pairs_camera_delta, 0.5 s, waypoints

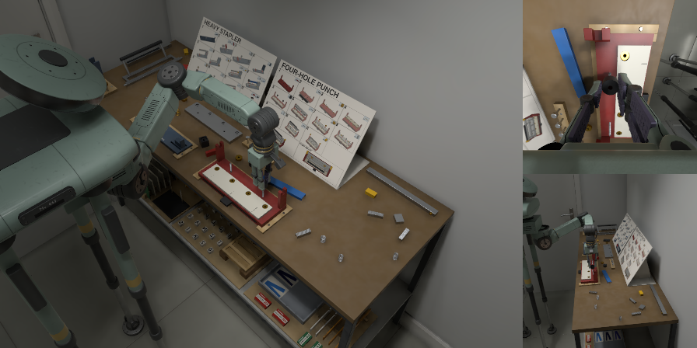R 6 20 1482, 0 68 73, -71 51 -48, 25. Base. Camera 1201, 0 -68 -73

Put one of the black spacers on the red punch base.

position x=+1 y=+9 z=+9 grip=-25 | base forward=+0 left=+0 turn_left=+0.0
